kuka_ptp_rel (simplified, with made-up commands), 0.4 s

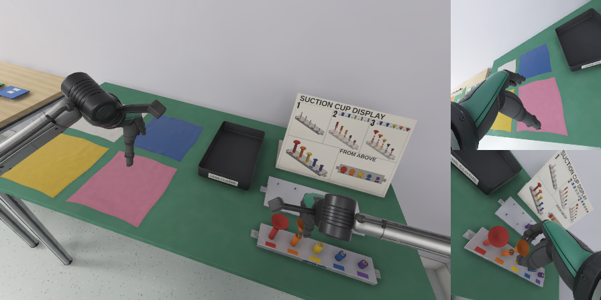R joints -43 120 45 127 60 -75 85, 473 -262 118, -5 -15 -99, 95 -32 0, 36, tips 16 21 125, 24 71 126, 6 71 126, -10 40 64, -22 39 58. L joints 90 43 -64 90 59 -84 42, 622 192 228, 0 0 -100, -100 -1 0, 96, tips 15 12 123, 21 -106 124, 4 -106 125, -13 -107 122, -28 -104 102. Torso joints 243. Base. Camera 191 21 619, 74 -11 -67, -4 -99 11

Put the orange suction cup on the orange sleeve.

R: PTP_REL {A1 0.13, A2 -0.26, A3 -0.22, A4 1.16, A5 -0.39, A6 -0.46, A7 0.84}
R: GRIP(32.9)
L: PTP_REL {A1 0.01, A2 0.01, A3 0.00, A4 0.06, A5 -0.01, A6 -0.03, A7 0.04}
